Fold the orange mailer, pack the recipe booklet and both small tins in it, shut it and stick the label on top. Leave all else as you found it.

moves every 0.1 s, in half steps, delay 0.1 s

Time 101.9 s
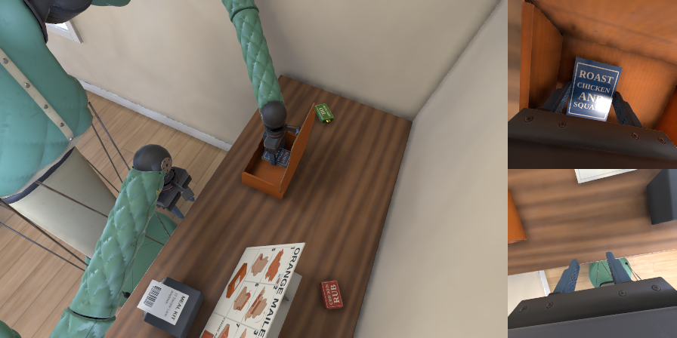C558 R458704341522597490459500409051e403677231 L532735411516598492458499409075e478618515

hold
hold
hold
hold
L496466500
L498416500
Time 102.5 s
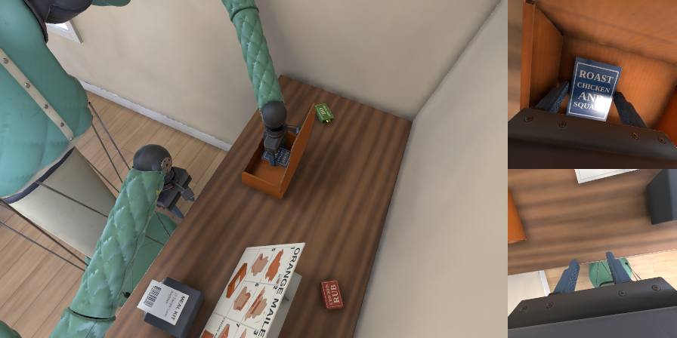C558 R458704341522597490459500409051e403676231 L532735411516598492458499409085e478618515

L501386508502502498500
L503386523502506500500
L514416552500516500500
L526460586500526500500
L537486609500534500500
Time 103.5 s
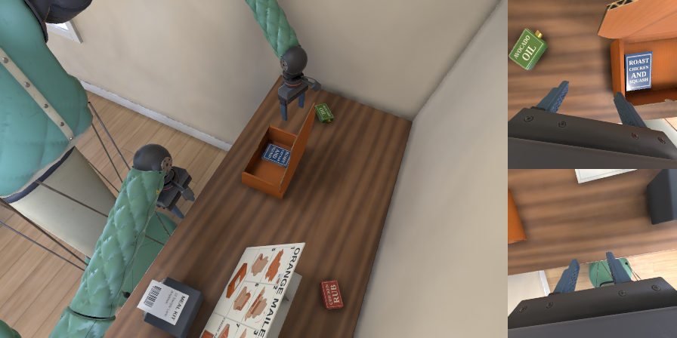C558 R458704341522597490459500409051e403676231 L547709446512598487427500432085e466587529

L597500564502536498500
L601502550502534500500
L603506545500534500500
L596512540500532498500e549562458
L571526529502524498497e545560457
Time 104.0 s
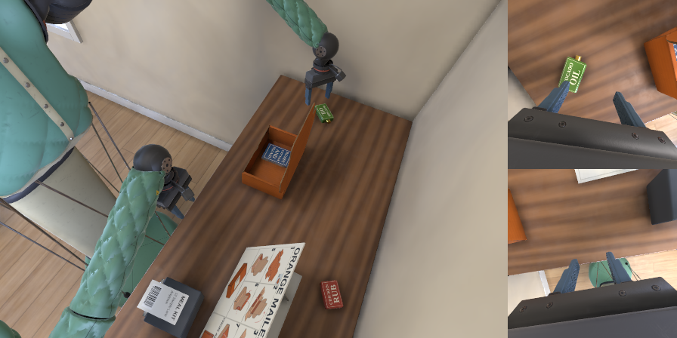C558 R458704341522597490459500409051e403676231 L574711462506598483409499459082e472597525

L535542512502512498497
L504542502502502498497
hold
L494500499
hold
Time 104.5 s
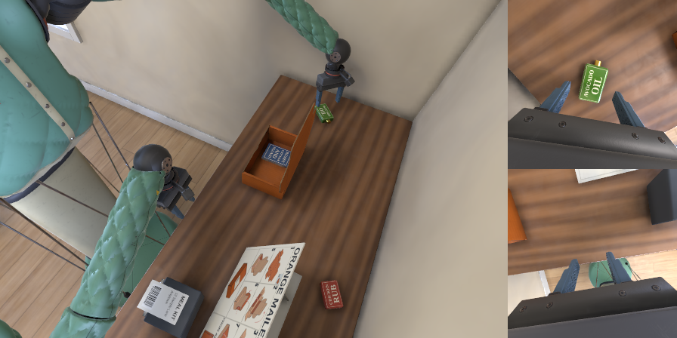C558 R458704341522597490459500409051e402676231 L584720467505598483405500469079e477605520

hold
hold
L496534498
L495568495500502500500
L495572495
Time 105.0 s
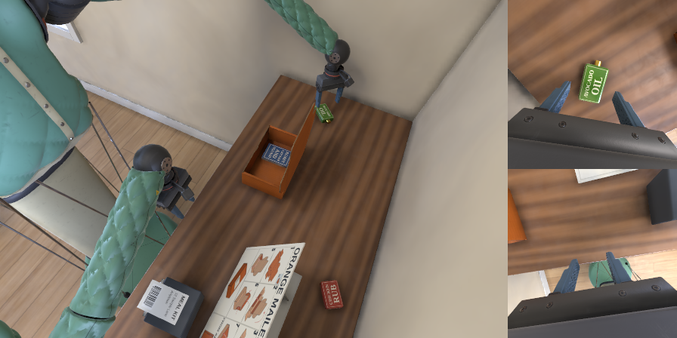C558 R458704341522597490459500409051e402676231 L584723467505598483405500469079e478607519

L496554500
L496528500
L496506500
hold
L496494500500500500471
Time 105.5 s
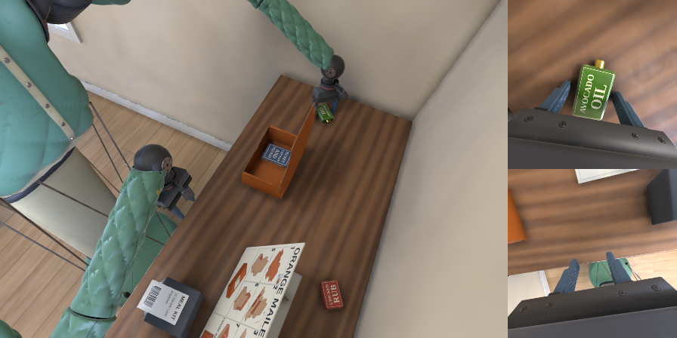C558 R458704341522597490459500409051e402676231 L584736466505598483405500470079e480614515

hold
hold
hold
hold
hold
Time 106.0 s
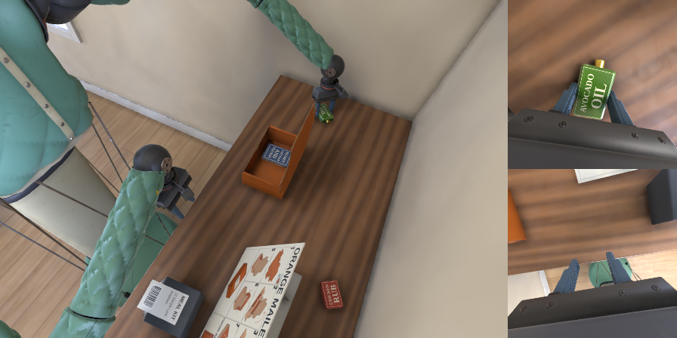C558 R458704341522597490459500409051e402676231 L583736466505598483405500470054e480614515

L498496500500500498494
hold
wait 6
L487448494500496500500
L472404484500492500500
L446400467500486500500
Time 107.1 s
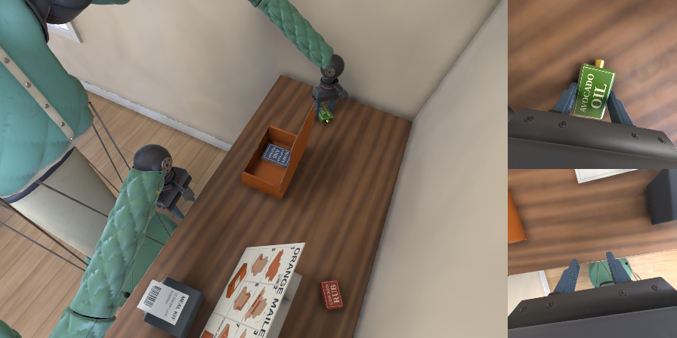C558 R458704341522597490459500409051e402676231 L583732466505598483405500469054e479611517

L417426450500480500500
L405438440500476500500
L405444440498474500500
L405446438498472502500
L405450436498474502500
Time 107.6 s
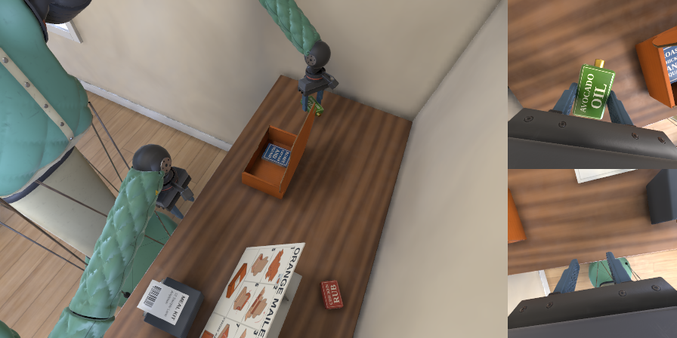C558 R457704341522597490459500409051e402676231 L563712453509598485413501452054e469593527

L412458429500474502500
L415464417500472500500
L423476406500472500500
L430488399500472500500
L444502395500474500500
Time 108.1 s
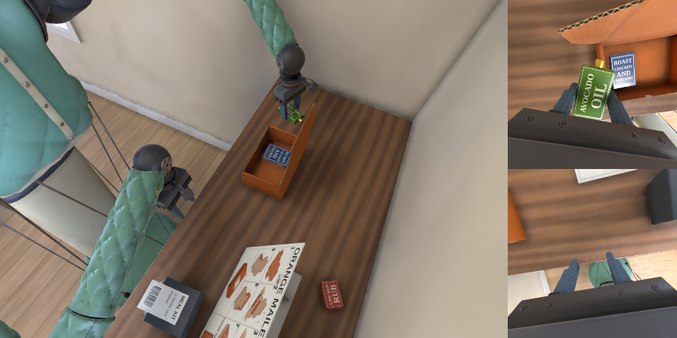C558 R458704341522597490459500409051e403676231 L540703432513598488428501430054e467588529

L451512391500474500500e547574461
L457518390498474502500e550584452
L461518389498474500500e551590444
L459530392500474500500
L465540407500478500500
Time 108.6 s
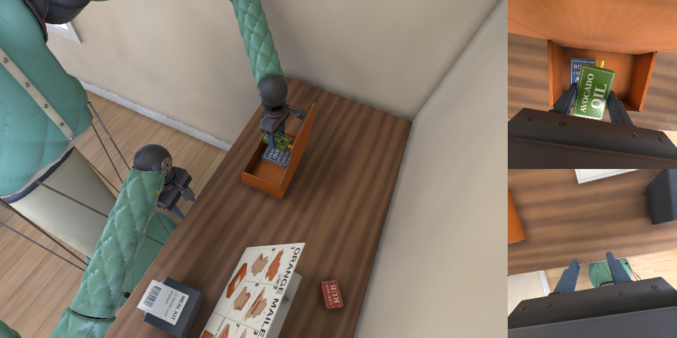C558 R458704341522597490459500409051e403676231 L527707403515598491448500415054e478608518

L475560441500486500500
L485578472
L495582493
L496580500
L498560500
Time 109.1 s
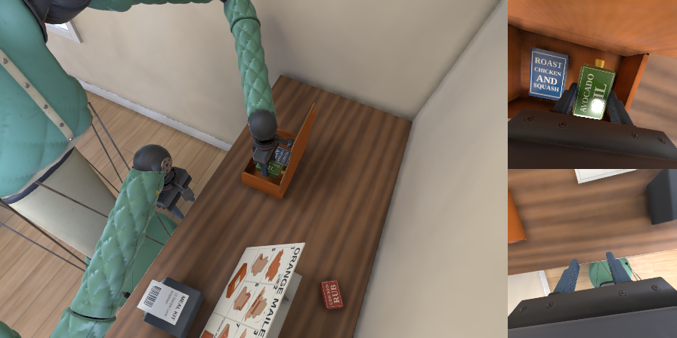C558 R458704341522597490459500409051e403676232 L522725389516599493458500409054e483627507

L498538500
L498516500
hold
hold
hold
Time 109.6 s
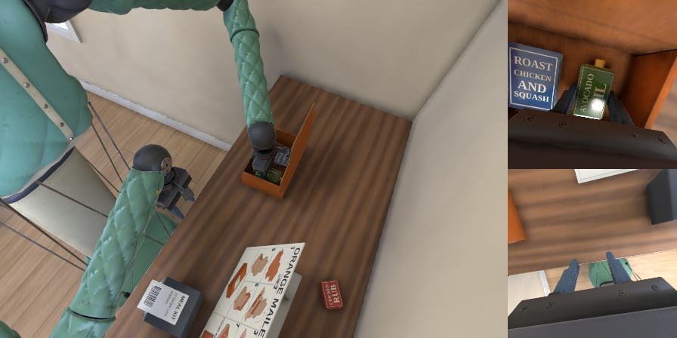C558 R458704341522597490459500409051e403676231 L522735389516598492458500409054e483632505

Le509498493
Le517488490
Le522482489
Le522480489
Le522480487
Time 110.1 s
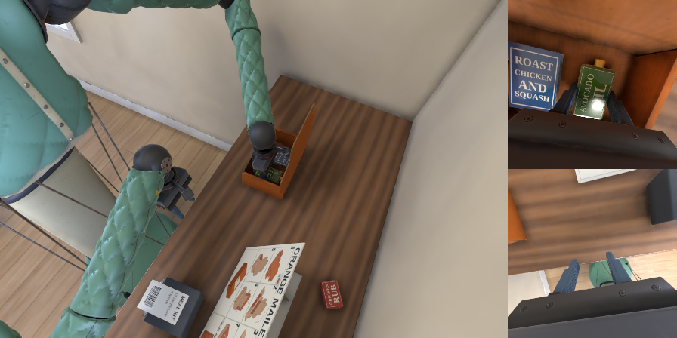C558 R458704341522597490459500409051e403677232 L522735389516598493458500409054e485629504

Le522480487
Le522480487
Le522482485
Le522480485
Le522480485
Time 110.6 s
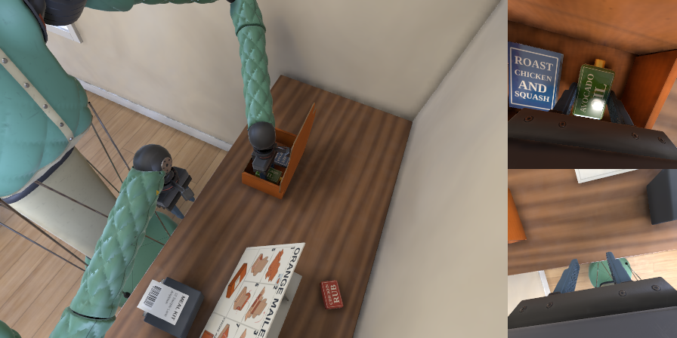C558 R458704341522597490459500409051e403676232 L522735389516598493458500409054e490622502

Le522480485
Le520482484
Le520482482
Le522480481
Le522480481
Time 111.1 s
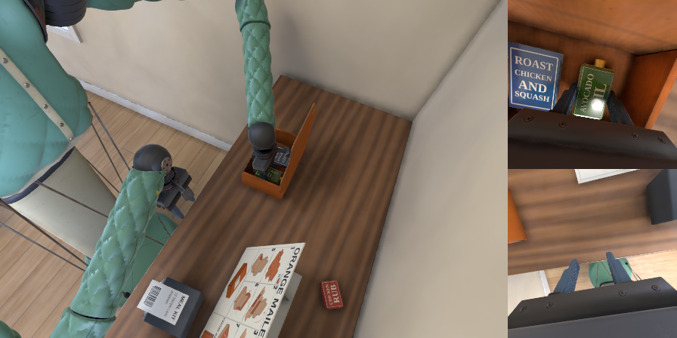C558 R458704341522597490459500409051e403676232 L522735389516598493458500409054e495616500

Le522480481
L496496498e523480479
Le523480477
Le523478477
Le521480478
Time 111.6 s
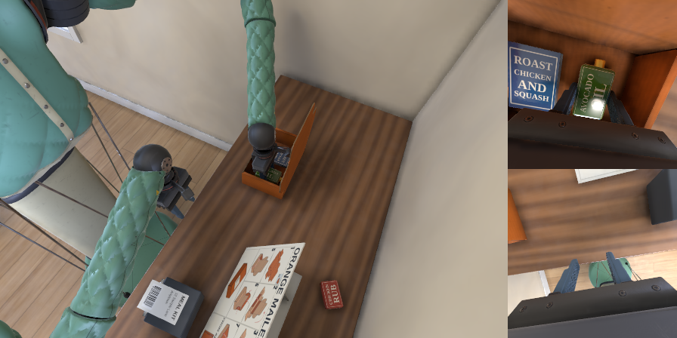C558 R458704341522597490459500409051e403676232 L522735389516598493458500409054e500609496

Le523476477
Le523476475
Le523476475
Le526472471
Le526470471
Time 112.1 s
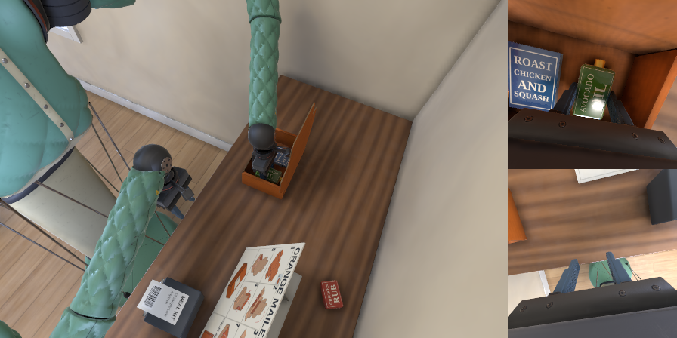C558 R458704341522597490459500409051e403676232 L522735389516598493458500409054e505602491

Le521478472
hold
hold
hold
L498496500500500500510
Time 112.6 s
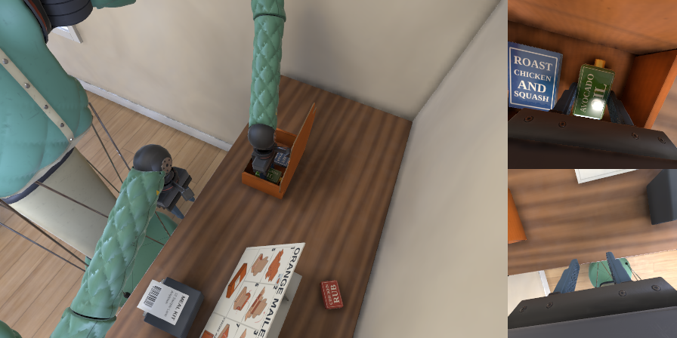C558 R458704341522597490459500409051e403676232 L522735389516598493458500409054e508598488

L498498500
hold
hold
L498492500
L496458500e483504524
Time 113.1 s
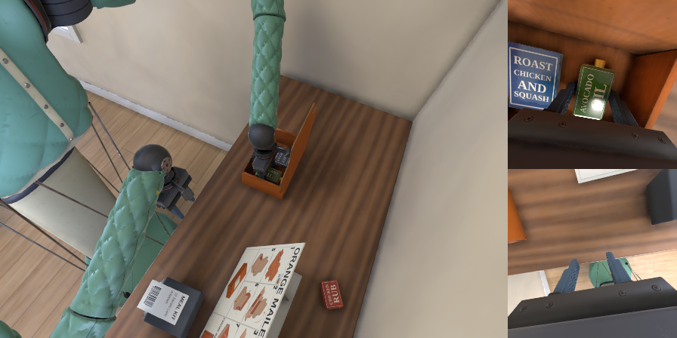C558 R458704341522597490459500409051e403676232 L522735389516598493458500409064e508598488

L496412498e461502556
L491390491500504500500
L483390476500510500500
L470416446500522498500
L458440418500538500500e538484452
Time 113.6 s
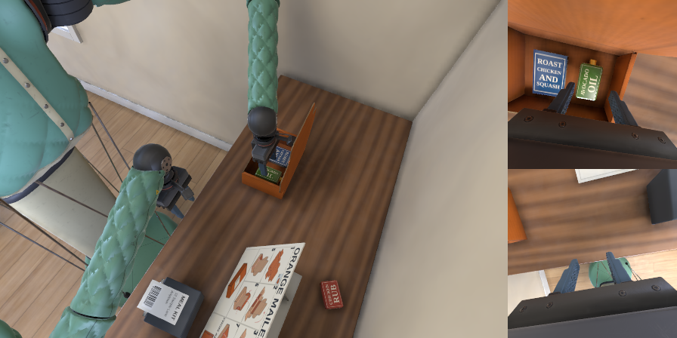C558 R457704342522597490459500409051e403676232 L521714387515598492455500411064e501595498

L449460403502546500500
L448464401500546500500
L449466403500546500500e552490418
L453466402500546500500e553488408
L482472399500546500500e552484402
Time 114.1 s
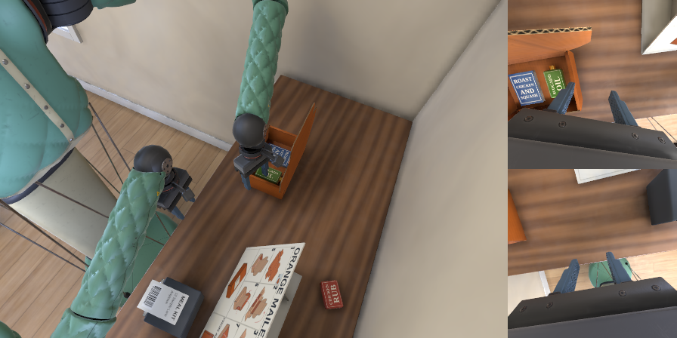C558 R458704341522597490459500409051e403677232 L509703362511598487423500436064e513592481

L520482404500540500500
L555492412500532500500
L577502427500524500500e527494427
Re502498500 L592506437498522500500e524494434
L595508445498520500500e520498438
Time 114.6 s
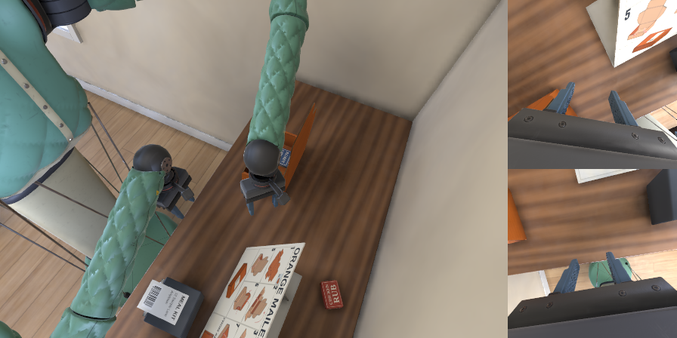C558 R458704341522597490459500409051e403676232 L517699337506599484406500466064e524588458

L599512451500516500500e517508444
L600508458500512500500e515510443
L601514462500510498500e513518445
L603516464498510498500e511524445
L598520455498510498500e512526431
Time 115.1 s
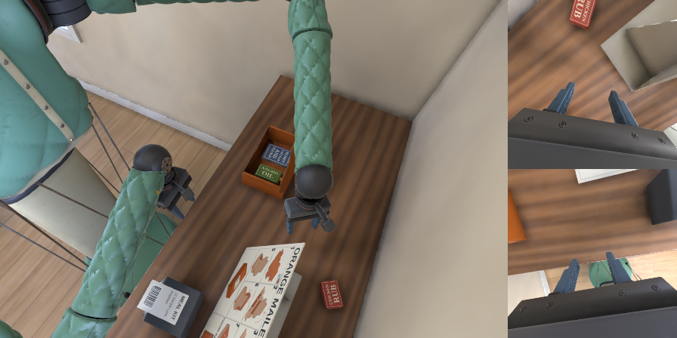C558 R458704341522597490459500409051e403676232 L545703324503599483402500480064e528589444

L584524442500508498506e512536415
L560524419500508498500e510542398
L534522401500506498510e508538384
L511524395500504498500e502542381
L499522391500504498512e496548381
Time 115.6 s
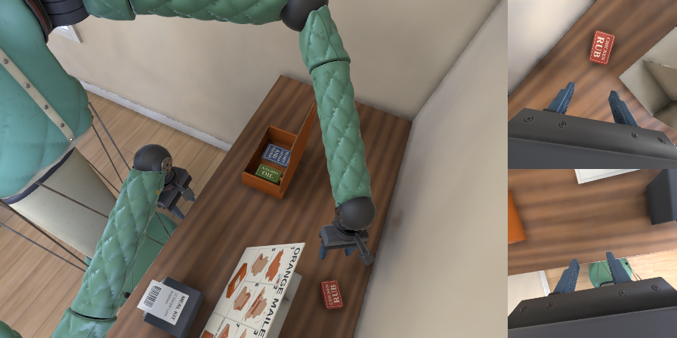C558 R458704341522597490459500409051e403676232 L565710306502598482401500488064e530596422

L496532413e490550398
L495546445e487552422
L497534473e490542450
Le493526475
L498498502
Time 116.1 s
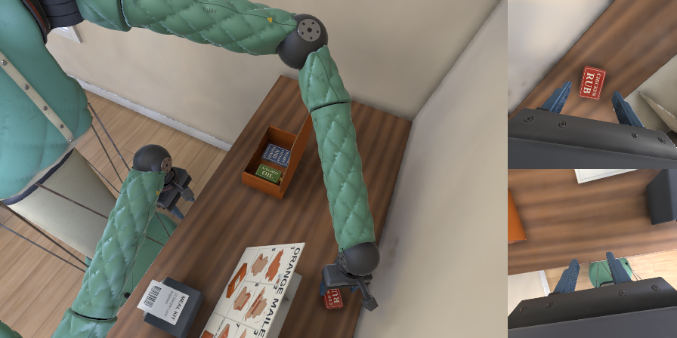C558 R458704341522597490459500409051e403677232 L566720286502598483401500490076e529605402

hold
hold
hold
hold
hold
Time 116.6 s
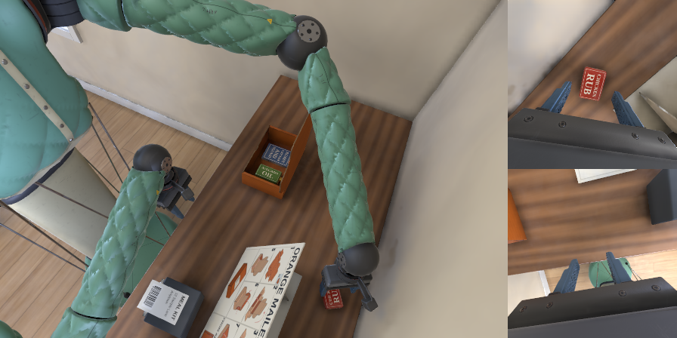C558 R458704341522597490459500409051e403676232 L566720286502598482401500490076e529605402

hold
L496496500
hold
hold
L496496500
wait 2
L494532501
L492566501500498500500e486554468
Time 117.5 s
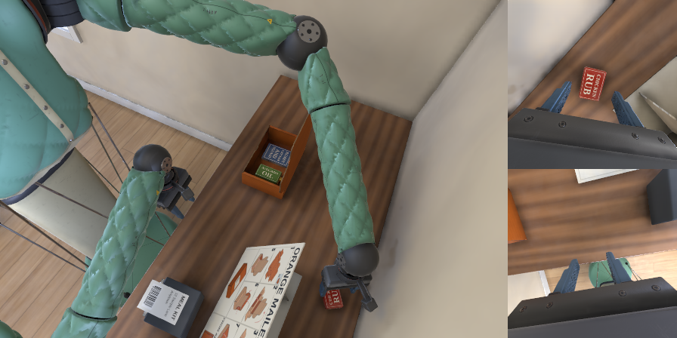C558 R458704341522597490459500409051e403676232 L566720286502598482401500490076e529605402

L492570501e486556462
L496552498e486548468
L498528500e489536474
L498504500
hold
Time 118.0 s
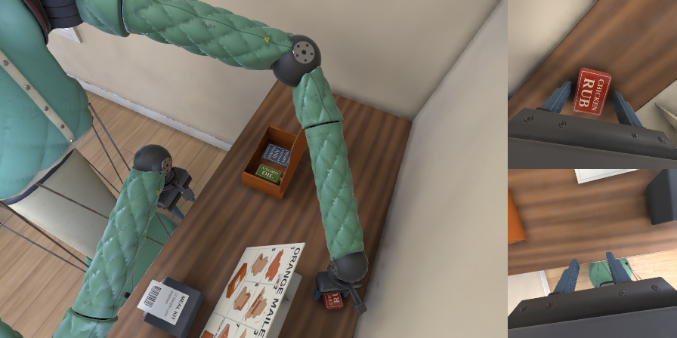C558 R458704341522597490459500409051e403677232 L565736286502598483401500489076e527614398

L496496502500500500472
hold
hold
hold
hold
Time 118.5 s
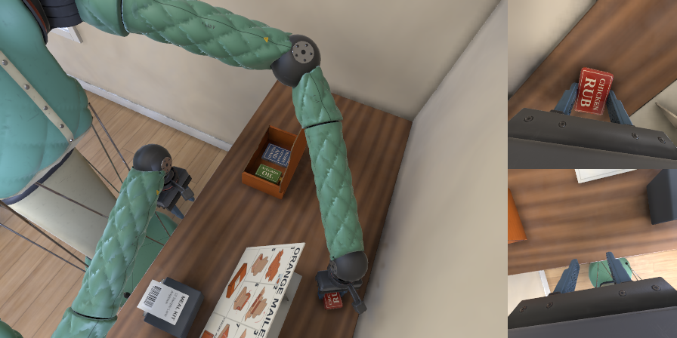C558 R458704341522597490459500409051e403677232 L565736286502598482401500489052e527614398

L496496500500500500494
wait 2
L498450500
L497404506e512456514
L498396534e513444542
L496414564500498500500e510456564
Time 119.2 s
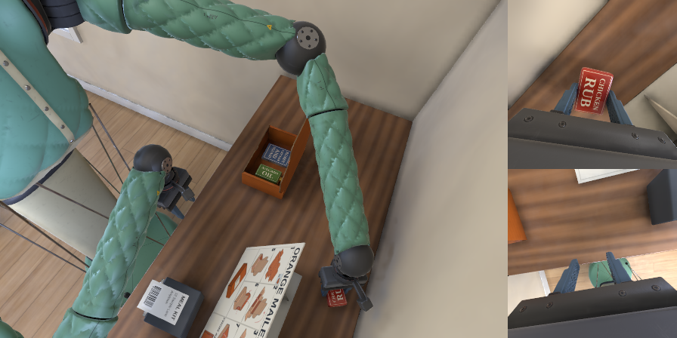C558 R458704341522597490459500409051e403677232 L565723288502598482401500489052e529608402

L498436586500496500500e507466577
L496454600500496500500e502476585
L484462601500496500500e497480588
L464464594502496500500e494476584
L436468577502492500500e491478573
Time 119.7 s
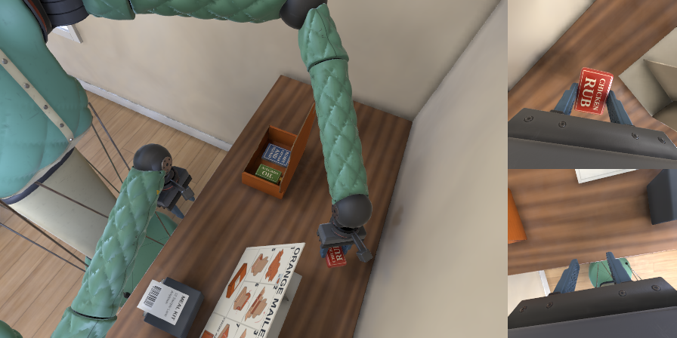C558 R458704341522597490459500409051e403676232 L563709313503598482401500485052e530595427

Re502498496 L415468554502490502500e491480557
L398472542502490500500e492482545
L391478535502490500500e491494537
Re502496498 L393476533500490502500e492494535
L396482540500488502500e491494537
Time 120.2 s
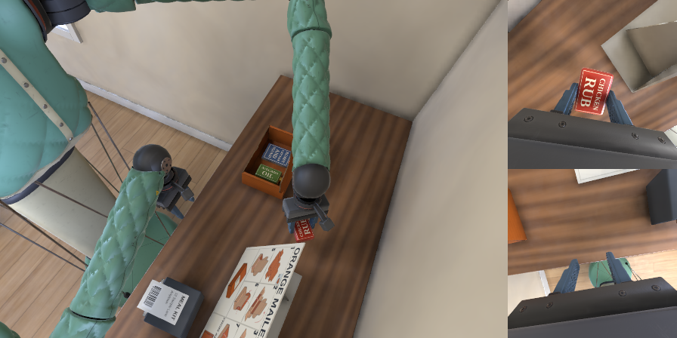C558 R458704341522597490459500409051e403676232 L538702326505598483403501476052e527588446

L399488548500486500500e489502543
Re502492498 L403484551500482500500
L404486557502480502500
L410490564502480502500
L430496578500476500500
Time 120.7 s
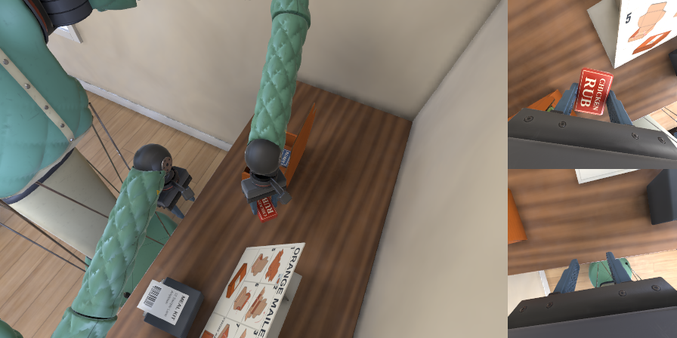C558 R458704341522597490459500409051e403677232 L512699341507598484408500461052e523587460

L461500592500472500500
L496506602500470500500e452508593
L526512602500470500500e451498589
L543512598502470500500
L549512599502470500500
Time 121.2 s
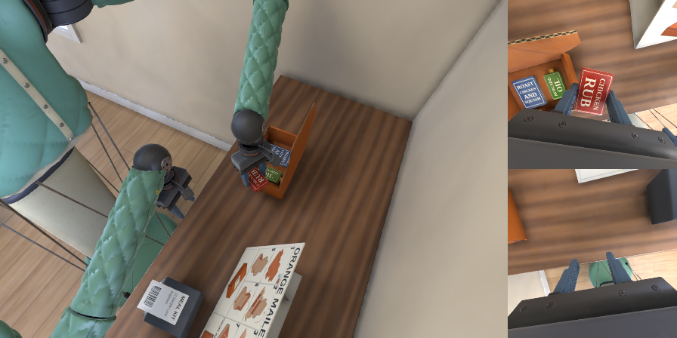C558 R458704342522597490459500409051e403676232 L510701367511598486422500438052e511589484

L547512596500470500500
L547514596500470500500e445500570
L547512596500470500500e448496560
L547512594502470498500e454498551
L547520596502470498500e456500545
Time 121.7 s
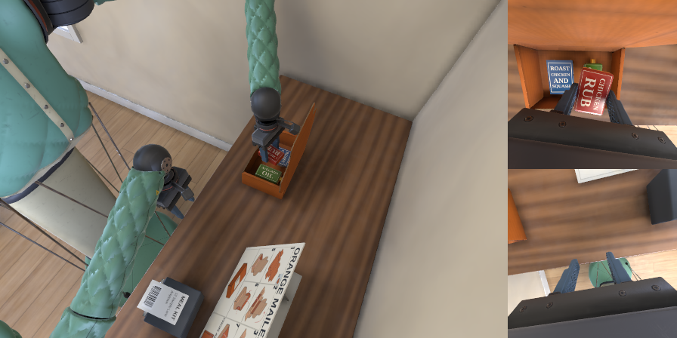C558 R458704341522597490459500409051e403677232 L524705394514598490443499418052e495589506

L542530584500472500500e470502529
L529550556500482500500
L515570530
L503582510
L498580502
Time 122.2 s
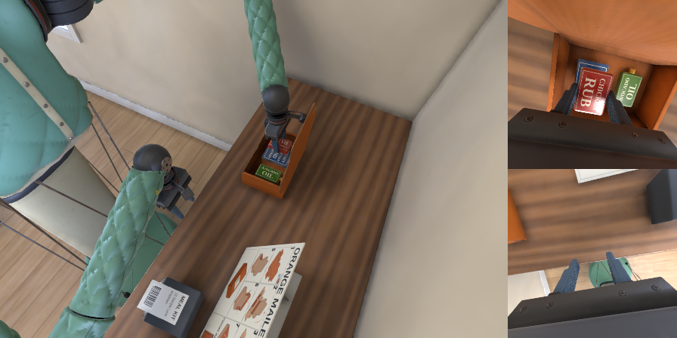C558 R458704341522597490459500409051e403676231 L532719410515599492457500410052e488591512

L496560498
L496538500e517524480
L494516501e507516491
Le505512493
hold
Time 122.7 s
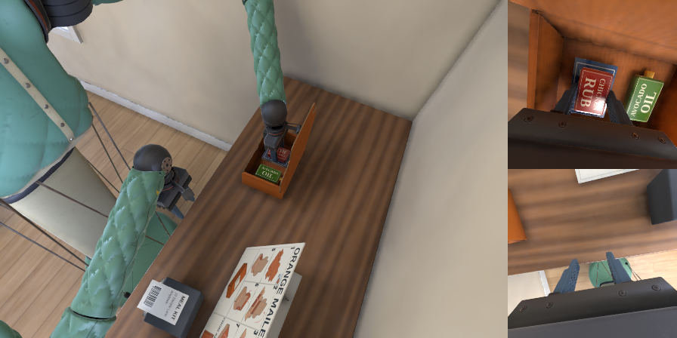C558 R458704341522597490459500409051e403676232 L532732410516598492457500410052e492597507

hold
hold
Le502510496
Le496522500
Le494522503
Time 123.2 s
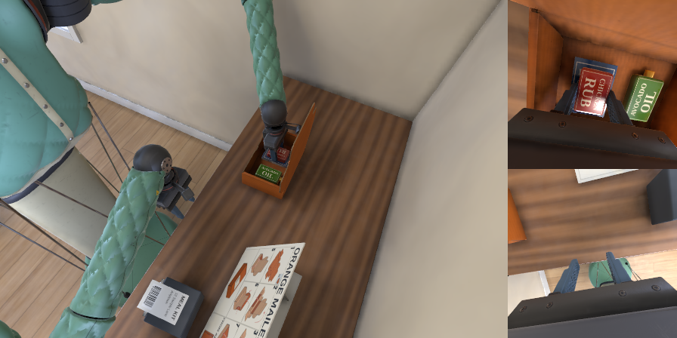C558 R458704341522597490459500409051e403676231 L532732410515599493457500410052e492598508

Le494524501
Le494524501
Le494522501
Le494522501
Le492524503
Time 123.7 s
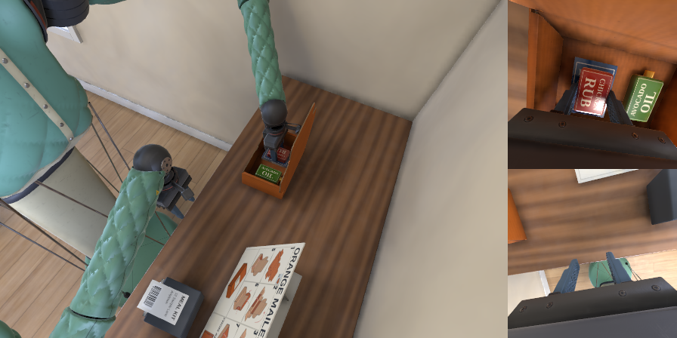C558 R458704341522597490459500409051e403676231 L532732410515599492457500410052e488603510

hold
Le494524499
hold
L498500500e492524501
Le492526501
